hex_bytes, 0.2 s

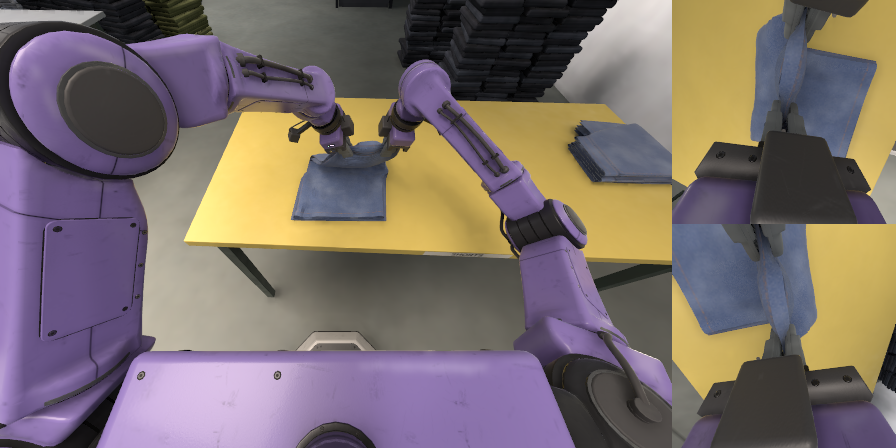R 137 411 497, -10 94 34, 1 -34 94, 9. L 30 413 498, 38 87 31, -1 34 -94, 11. Base. Head 0 58. Camera 1341, 0 85 53, 100 0 0

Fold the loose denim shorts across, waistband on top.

7FF7AB80778E8017F3F167F4855802871802832EF1800800800800800
